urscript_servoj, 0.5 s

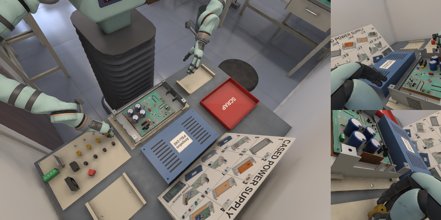R joints 25 80 -59 107 76 -24 2, 382 -330 34, 0 0 -100, 77 64 0, 12, tips 13 25 104, 18 50 105, 4 49 106. L joints 56 74 -83 124 47 -14 65, 380 123 152, -12 -49 -86, -83 53 -19, 78, tips 12 6 104, 18 -84 105, 3 -85 106. Torso joints 323. Base. Camera 699 -352 731, -31 37 -88, 65 75 8
servoj([0.4279, 1.3877, -1.0231, 1.8744, 1.3337, -0.4147, 0.0266]) # right
rq_move(218) # right
set_thumb([0.013, 0.025, 0.104]) # right
set_index([0.018, 0.050, 0.105]) # right
set_middle([0.004, 0.049, 0.106]) # right
servoj([0.9840, 1.2946, -1.4426, 2.1574, 0.8234, -0.2410, 1.1414]) # left
rq_move(9) # left
set_thumb([0.012, 0.006, 0.104]) # left
set_index([0.018, -0.084, 0.105]) # left
set_middle([0.003, -0.085, 0.106]) # left
set_torso([0.323])
set_base([0.000, 0.000, 0.0000])

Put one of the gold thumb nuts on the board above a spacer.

rq_move(255) # right
set_thumb([0.013, 0.032, 0.103]) # right
set_index([0.018, 0.047, 0.105]) # right
set_middle([0.003, 0.048, 0.105]) # right
set_thumb([0.012, 0.007, 0.104]) # left
set_index([0.018, -0.085, 0.105]) # left
set_middle([0.003, -0.084, 0.105]) # left
